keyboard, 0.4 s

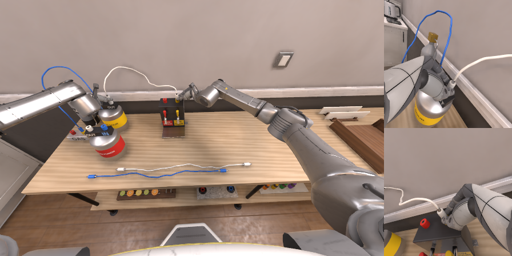R -76 441 660, -83 53 17, 21 1 98, 2, tips 16 35 134, 18 59 134, 7 48 67, -11 47 60. L -487 431 627, 24 57 78, 96 1 -30, 4, tips 16 -36 135, 17 -63 136, 7 -49 68, -11 -47 60. Base. Camera 663, 0 73 68, 100 0 0

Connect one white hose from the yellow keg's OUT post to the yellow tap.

R> r1 s1 z2 thumb -3 -32 13 index -6 29 14 L> r2 s1 z2 thumb -4 35 13 index -6 -34 15
